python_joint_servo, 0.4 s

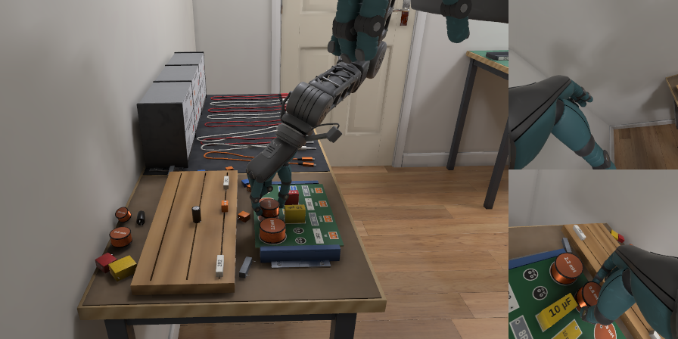R joints -19 26 -28 119 -8 -58 36, 362 -150 56, 0 1 -100, 99 10 0, 23, tips 15 21 124, 15 72 125, 6 45 63, -10 42 56. L joints 49 60 -30 135 58 -100 53, 449 243 459, 0 0 -100, -100 0 0, 96, tips 15 12 123, 21 -106 124, 4 -106 125, -13 -107 122. Torso joints 483. Base. Camera 702 497 514, -38 -81 -45, -90 43 -1
right.servo_j([-0.326, 0.448, -0.491, 2.076, -0.142, -1.014, 0.624])
right.gripper.move(0.023)
right.move_thumb(0.015, 0.021, 0.124)
right.move_index(0.015, 0.072, 0.125)
right.move_middle(0.006, 0.045, 0.063)
right.move_ring(-0.010, 0.042, 0.056)
left.servo_j([0.853, 1.046, -0.516, 2.362, 1.020, -1.752, 0.931])
left.gripper.move(0.096)
left.move_thumb(0.015, 0.012, 0.123)
left.move_index(0.021, -0.106, 0.124)
left.move_middle(0.004, -0.106, 0.125)
left.move_ring(-0.013, -0.107, 0.122)
torso.move(0.483)
base.move(0.000, 0.000, 0.000)

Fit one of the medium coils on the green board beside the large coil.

right.servo_j([-0.326, 0.453, -0.486, 2.070, -0.135, -1.004, 0.623])
right.gripper.move(0.008)
right.move_thumb(0.015, 0.036, 0.121)
right.move_index(0.017, 0.057, 0.122)
right.move_ring(-0.010, 0.043, 0.056)
